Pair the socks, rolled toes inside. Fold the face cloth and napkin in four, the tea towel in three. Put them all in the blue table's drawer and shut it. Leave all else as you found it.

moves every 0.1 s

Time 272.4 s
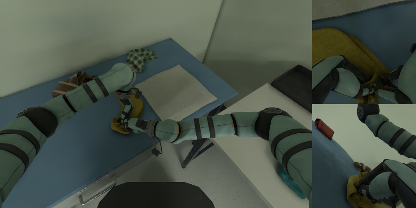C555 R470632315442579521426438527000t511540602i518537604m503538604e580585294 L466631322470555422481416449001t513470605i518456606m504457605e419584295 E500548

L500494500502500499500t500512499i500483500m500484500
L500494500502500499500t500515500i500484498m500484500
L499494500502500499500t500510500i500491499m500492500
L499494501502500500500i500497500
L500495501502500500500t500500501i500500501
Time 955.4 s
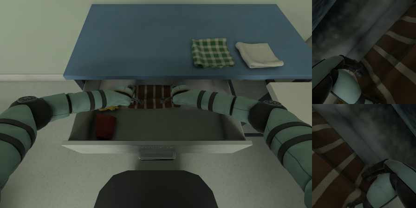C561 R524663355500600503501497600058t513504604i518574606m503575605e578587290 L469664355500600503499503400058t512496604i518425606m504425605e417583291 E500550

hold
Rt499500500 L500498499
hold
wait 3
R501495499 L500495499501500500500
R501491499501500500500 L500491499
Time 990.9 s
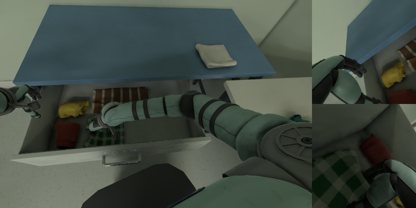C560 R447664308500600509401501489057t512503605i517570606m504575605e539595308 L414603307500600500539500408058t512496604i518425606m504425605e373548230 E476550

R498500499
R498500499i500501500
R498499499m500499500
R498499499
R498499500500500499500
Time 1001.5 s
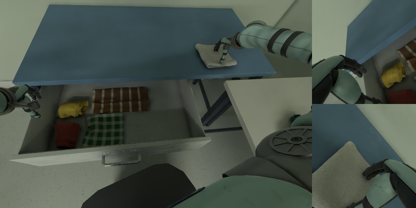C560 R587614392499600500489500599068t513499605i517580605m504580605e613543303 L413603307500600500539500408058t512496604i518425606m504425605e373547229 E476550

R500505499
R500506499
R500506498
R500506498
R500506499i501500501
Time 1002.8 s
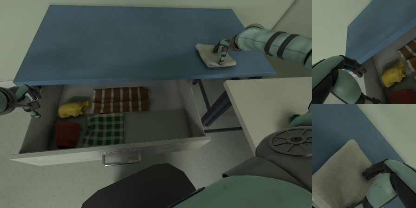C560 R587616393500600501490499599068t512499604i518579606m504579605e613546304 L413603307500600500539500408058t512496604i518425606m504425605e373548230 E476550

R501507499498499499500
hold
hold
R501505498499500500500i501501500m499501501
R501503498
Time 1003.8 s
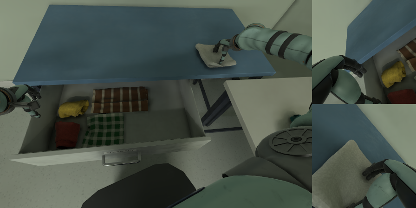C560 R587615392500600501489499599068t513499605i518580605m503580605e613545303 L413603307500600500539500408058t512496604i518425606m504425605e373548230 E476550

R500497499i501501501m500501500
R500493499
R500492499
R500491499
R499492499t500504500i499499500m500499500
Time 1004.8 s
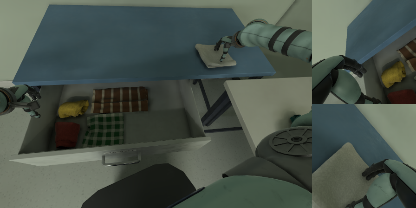C560 R587612392500600500489500599068t513500605i518580606m504581606e613543303 L413603307500600500539500408058t512496604i518425606m504425605e373547229 E476550

R499498500t500487498i500510498m500510499
R499498501m500507500
R500498502
R500498502i500501500
R499498501
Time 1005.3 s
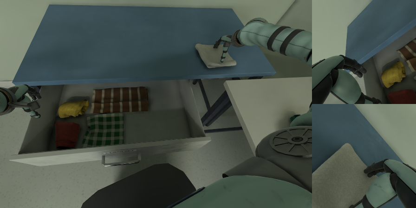C560 R587612393499600500489500599081t513489603i518589604m503590605e612544303 L413603307500600500539500408058t512496604i518425606m504425605e373547229 E476550

R499498501
hold
hold
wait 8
R500499499
R500500499
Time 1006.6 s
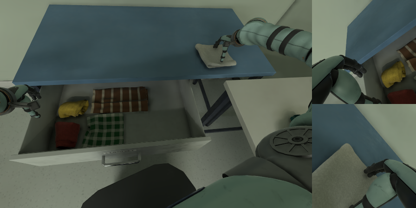C560 R587612394500600500489500599081t513489603i518588604m503590605e612544304 L413603307500600500539500408058t512496604i518425606m504425605e373547229 E476550

R500502499
R500503499
R499503498
R499503498
R500503499
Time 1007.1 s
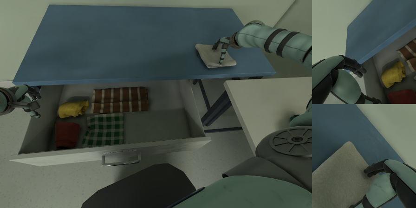C560 R586614394500600500489500599081t513489603i518589604m503590605e612546304 L413603307500600500539500408058t512496604i518425606m504425605e373547229 E476550

R500503499m500499500
R500503499
Rt500501500
R500502499
hold
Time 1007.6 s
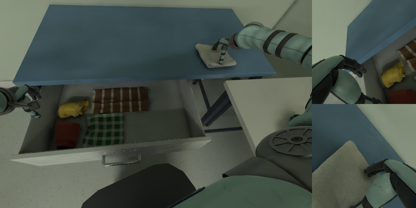C560 R587615394500600501489499599081t513490603i518589604m503590605e612547305 L413603307500600500539500408058t512496604i518425606m504425605e373548230 E476550

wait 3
Rm500499501
hold
Rt501502500i500498500m500498501
Ri500497500
Ri500496501
Rt500509503i500492503m500497500
Rt500512502i500490502m500495500
Rt500510502i500493501
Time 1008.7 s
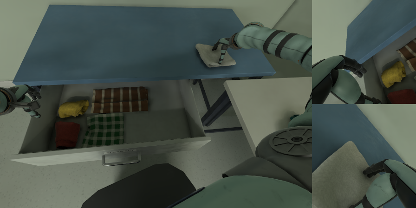C560 R587615394500600501489499599079t513495604i518584606m504588605e612547305 L413603307500600500539500408058t512496604i518425606m504425605e373548230 E476550

Rt500506500m500495500
Rt500504500i500496500m500494500
Rt500505500i500495500
Rt500506500m500494501
Rt500506500i500495500m500494501
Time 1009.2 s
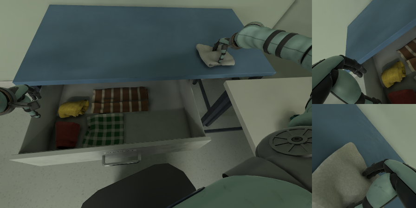C560 R587615394500600501489499599068t513500604i518579605m504583605e612547305 L413603307500600500539500408058t512496604i518425606m504425605e373548230 E476550

Rt500506500i500494500m500494500
Rt500506500m500495500
R500502498t500506500i500494500m500495500
Rt500506500i500494500m500494500
Rt500506500i500494500
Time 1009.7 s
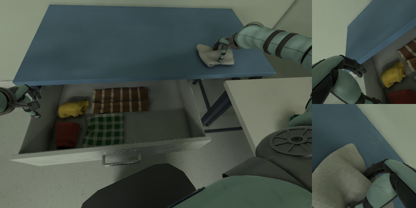C560 R587615394500600501489499599058t512505604i518574605m504578605e612547305 L413603307500600500539500408058t512496604i518425606m504425605e373548230 E476550

Rt500506500i500494500m500495500
Ri500494500m500495500
Rt500505500i500494500m500495500
Rt500505501m500495501
Ri500495501m500495501
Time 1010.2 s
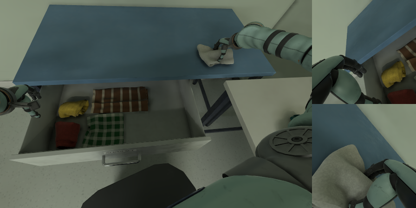C560 R587615394500600501489499599048t512509604i518569605m504571605e612547305 L413603307500600500539500408058t512496604i518425606m504425605e373548230 E476550

Ri500495500
Ri500495500m500495500
Ri500495500m500495500
Ri500495500m500495500
Rt500498499i500495500m500495500
Ri500494500m500495500
Ri500494500m500495500
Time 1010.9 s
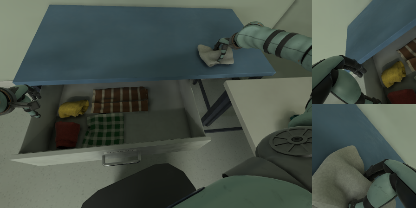C560 R587615394500600501489499599043t512509604i517563606m504565605e612546305 L413603307500600500539500408058t512496604i518425606m504425605e373548230 E476550

Ri500494500m500495500
Ri500493499m500495500
Ri500493499m500495500
Ri500493499m500495500
Rm500495500
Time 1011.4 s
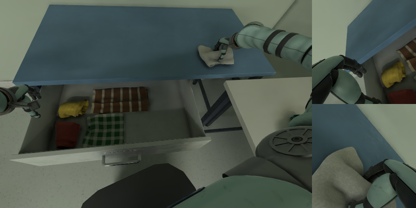C560 R587615394500600501489499599038t512507604i517557605m504559605e612546305 L413603307500600500539500408058t512496604i518425606m504425605e373548230 E476550

Ri500495500m500495500
Ri500495500m500495500
Ri500495500m500495500
Ri500494499m500495500
Ri500493499m500495500
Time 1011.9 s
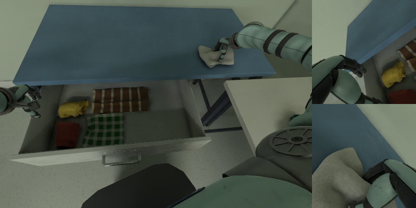C560 R587615394500600501489499599034t512506604i517552606m504553605e612546305 L413603307500600500539500408058t512496604i518425606m504425605e373548230 E476550

Rm500495500
Ri500494500m500495500
Ri500494500m500495500
Ri500493500m500495500
Ri500492499m500494500
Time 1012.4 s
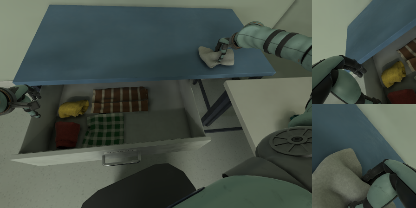C560 R587615394500600501489499599030t512505604i518547607m504548606e612546305 L413603307500600500539500408058t512496604i518425606m504425605e373548230 E476550

Ri500492498m500494500
Rt501510500m500497499
Rt502523498i499488495m500494497
Rt503534494i498482491m500491495
Rt503536491i496480489m501489495
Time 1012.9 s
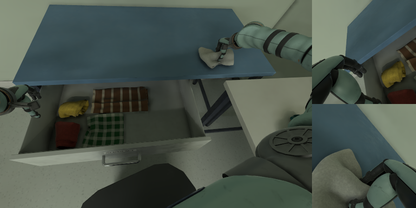C560 R587615394500600500489500599017t512511604i519539605m503542604e612546305 L413603307500600500539500408058t512496604i518425606m504425605e373548230 E476550

Rt503534490i495481489m501490495
Rt504534490m500490496
Rm499490496
Rt504536489m500488495
hold
hold
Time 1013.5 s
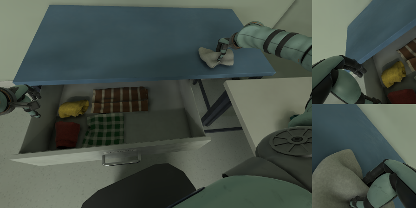C560 R587615394500600500489500599013t512513605i518538604m504539605e612547305 L413603307500600500539500408058t512496604i518425606m504425605e373548230 E476550

Rt504537488
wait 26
R500501499
R500498499
R500494499
R500490499
R500487499
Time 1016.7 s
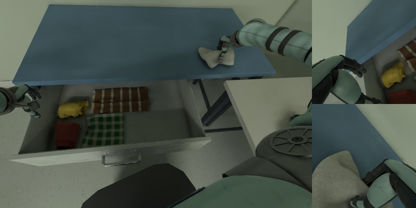C560 R587612394500600500489500599012t512514605i518538604m504539605e612545304 L413603307500600500539500408058t512496604i518425606m504425605e373547229 E476550

R500485498
R500485498
R500485498
R500485498
R499486498
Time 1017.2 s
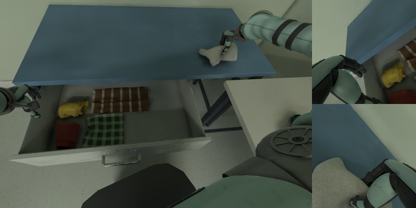C560 R587605393500600500489500599012t512514605i518538604m504540606e613541303 L413603307500600500539500408058t512496604i518425606m504425605e373547229 E476550

R498486497
R498486496
R497487495
R497488494
R498490495
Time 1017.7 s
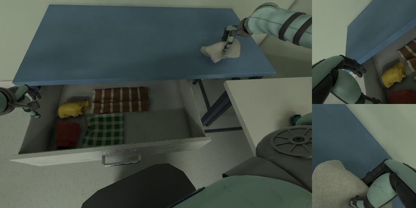C560 R585599391500600500489500599012t512514605i518538604m504540606e614537301 L413603307500600500539500408058t512496604i518425606m504425605e373547229 E476550

R498493496
hold
hold
hold
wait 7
R496496495500499500500
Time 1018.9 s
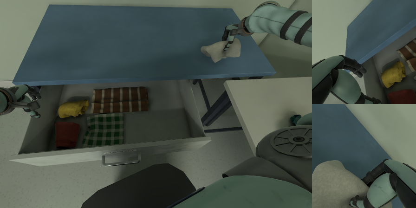C560 R585598391500600500489500599012t512514605i518538604m504540606e614536300 L413603307500600500539500408058t512496604i518425606m504425605e373547229 E476550

R492494491500497500500
R487493487500494500500
R483492483500492500500
R481491480500491500500
R479491479500491500500
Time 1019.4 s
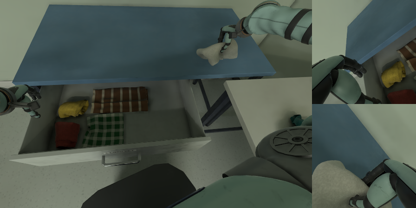C560 R578595384500600500478500597012t513514605i518539604m504539606e616531297 L413603307500600500539500408058t512496604i518425606m504425605e373547229 E476550

R479492479500490500500
R479493479500490500500
R478495479499490500500t502536488
R478497479499489501500
R479498479500489501500
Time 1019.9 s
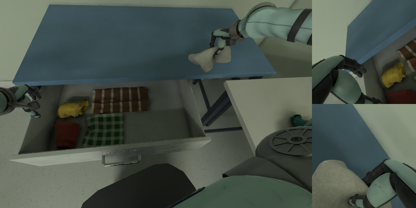C560 R565593372500600500458500591012t515515605i518539604m504539605e617527294 L413603307500600500539500408058t512496604i518425606m504425605e373547229 E476550

R479498479500490500500
R479498479500490500500
R478498479500489501500
R478499479499489501500
R479499478499489500500t500536488
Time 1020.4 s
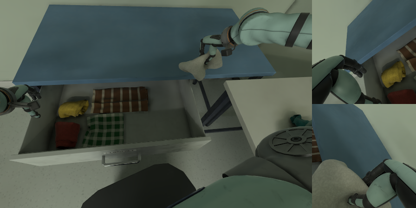C560 R553593361500600500440500580011t517515605i518539604m504539605e617525293 L413603307500600500539500408058t512496604i518425606m504425605e373548229 E476550

R479499478500489500500
R479499479500489500500
R479499479500489500500
R478500479500489501500
R478500479499489501500
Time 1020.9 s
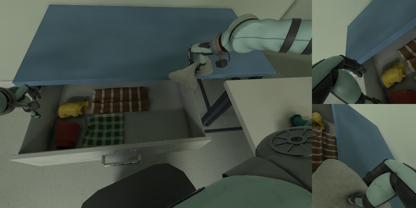C560 R541594349500600500425500566011t518515605i518539605m504538605e617526294 L413603307500600500539500408058t512496604i518425606m504425605e373548229 E476550

R479499480499489500500
R479500480500489500500
R478501479500489500500
R478500479500489500500e496510510
R479500479500488501500
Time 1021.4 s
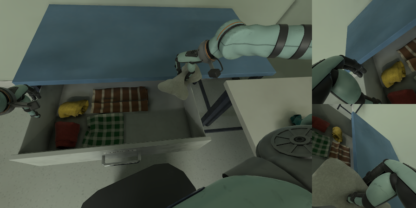C560 R530594340500600500414500551010t519516605i518539605m504538605e615531298 L413603307500600500539500408058t512496604i518425606m504425605e373547229 E476550

R478501480500488501500
R478501480500488500500
R479503480500488500500
R479506481500488501500t497535488
R480510482500487501500
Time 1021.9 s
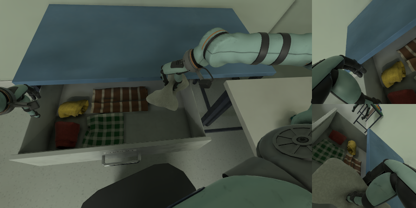C560 R517597328499600500404499527010t521516605i518539605m504537605e611540305 L413602307500600500539500408058t512496604i518425606m504425605e373547229 E476550

R481513482500488501500
R482514483500488502500
R483516484500489502500
R484518485500490502500
R485519486500490502500
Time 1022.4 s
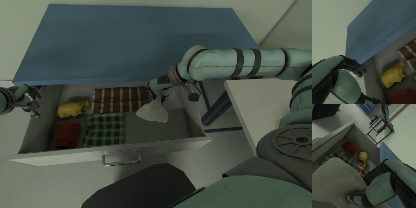C560 R507607320497600500400497506009t522516605i518539605m504537605e605552311 L414602307500600500539500408058t512496604i518425606m504425605e373547229 E476550

R486520487500491503500
R487521488501492503500
R489523490501493503500
R490524492500494503500
R491525493500496504500
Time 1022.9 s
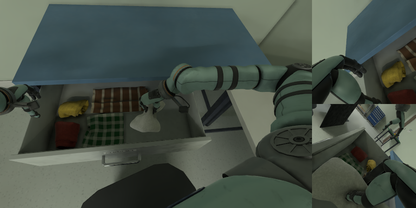C560 R500621315491600499401491493009t523517605i518539605m504537604e599565312 L414602306500600500539500408058t512496604i518425606m504425605e373547229 E476550

R493525494500497504500
R495526495500498505500
R496527496500499505500
R497526497500499505500
R498524498500499505500
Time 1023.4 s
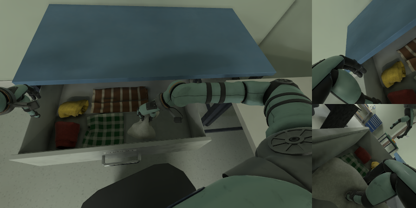C560 R497636313482598498402482490008t523517605i518540605m504537605e597577308 L414602306500600500539500408058t512496604i518425606m504425605e373547229 E476550

R499518499500500504500
R500511499
R500505499500500501500
hold
R500498499501500501500
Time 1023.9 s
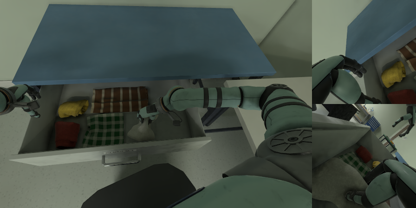C560 R497641313480598498403480490008t523517605i518540605m504537605e597580306 L414602307500600500539500408058t512496604i518425606m504425605e373547229 E476550

hold
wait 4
R501499498
hold
hold
hold
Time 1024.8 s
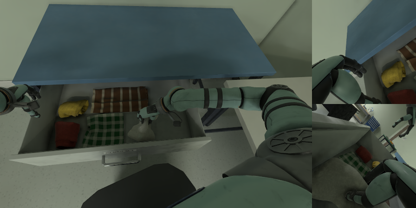C560 R497641313479598498403479490008t523517605i518540605m504537605e597580306 L414602307500600500539500408058t512496604i518425606m504425605e373547229 E476550

hold
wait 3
R500500499
R500502499
R500505499
R501507499500500499500
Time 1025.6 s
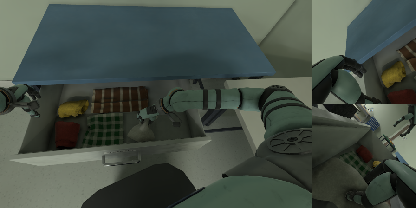C560 R497644313480598498403479490008t523517605i518540605m504537605e597581306 L414602307500600500539500408058t512496604i518425606m504425605e373547229 E476550

R501508499
R501509499500500499500
R502509499500500498500
R503507500501500497500
R506505500501500497500
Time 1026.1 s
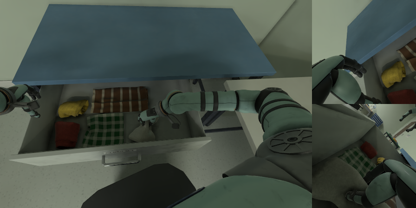C560 R499649313484599498402484490008t523517605i518540605m504537605e595583305 L414602307500600500539500408058t512496604i518425606m504425605e373547229 E476550

R509503500501500496500
R510502500501500496500
R510501500500499497500
R510501501500499497500
R510501501501500496500
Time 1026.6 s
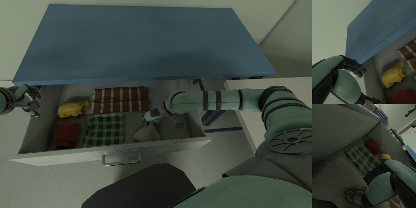C560 R504651313490599499401490489008t523517605i518540605m504537604e597581305 L414602307500600500539500408058t512496604i518425606m504425605e373547229 E476550

R509502500501500495500
R508503499500500495500
R508505500500500494500
R507506500501500494500
R505507500501500495500
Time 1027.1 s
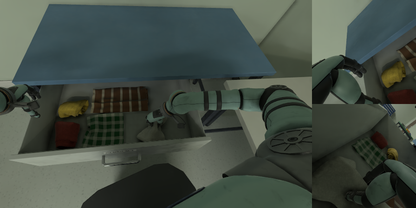C560 R509654314500600500401500489008t523517605i518539604m504536604e597581306 L414602307500600500539500408058t512496604i518425606m504425605e373547229 E476550

R504508499500500496500
R502509499
R501509499
R500509499
R499508499500500501500
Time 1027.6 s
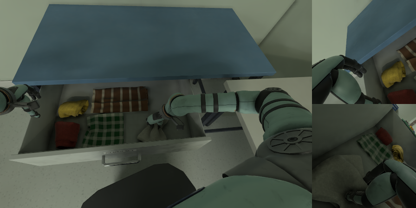C560 R509660314503600500401503489008t523517605i518539604m504536604e595583305 L414602307500600500539500408058t512496604i518425606m504425605e373547229 E476550

R499506499500500502500
R500504500500500502500
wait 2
Rt494534489i497482490m500493496
R500502499t492522496i499496498m499506502
Rt490495502i501526504m498533505
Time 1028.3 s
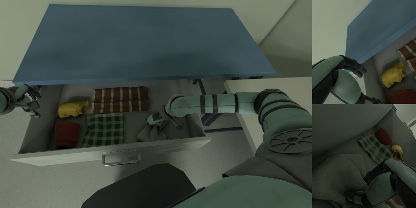C560 R509661314501600500401500489009t523517605i518540605m504537604e595584305 L413603307500600500539500408058t512496604i518425606m504425605e373547230 E476550

Rt490478500i501542502m499547503
Rt490471497i499545497m500547498
Rt494471494i498538492m501537494
Rt496479493i498526490m501525493
Rt497486494i499517492m501516495
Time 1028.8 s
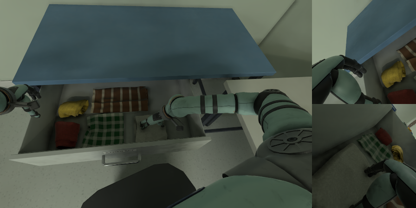C560 R509661314500600500401500489081t512486602i517593602m504594603e595584305 L413602307500600500539500408058t512496604i518425606m504425605e373547229 E476550

Rt499494497m501508497
R499499499t501505502i500503498m501502499
Rt502509504i501493503m500497501
Rt502508504i501490505m500495503
R499499499t501505502i501491504m500493503
